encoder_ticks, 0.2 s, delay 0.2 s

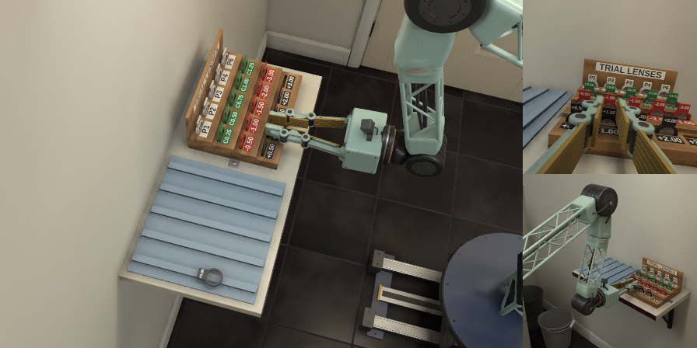R joints -1 65 134 1 -103 1, 862 4 48, 100 -1 -10, -1 -100 0, 22. Torso joints 170. Base. Camera 784 750 1146, 7 -48 -87, -97 -24 6
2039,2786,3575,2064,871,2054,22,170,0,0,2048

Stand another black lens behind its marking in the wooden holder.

2038,2784,3577,2064,874,2055,34,170,0,0,2048
